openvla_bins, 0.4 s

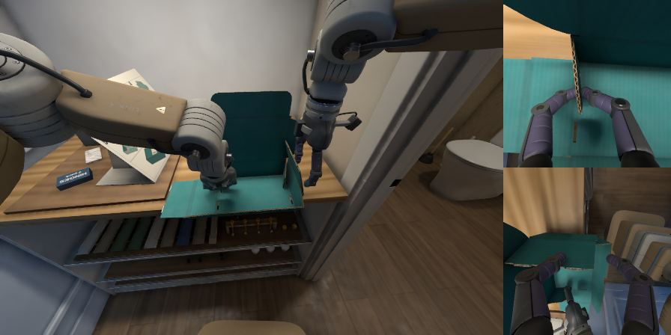R 126 6 411, 0 72 70, 8 70 -71, 64, tips 0 -42 147, 0 39 146. L -91 61 544, -4 36 93, 98 -16 10, 0, tips 0 -3 142, 0 -17 142. Base. Head 1 40. Camera 414, 0 -76 -65

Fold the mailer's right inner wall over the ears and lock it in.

111 156 124 165 124 129 128 128 128 127 128 128 128 128 128 128 128 128 128 0 128 128 128 128 128 128 128 128 128 128 128
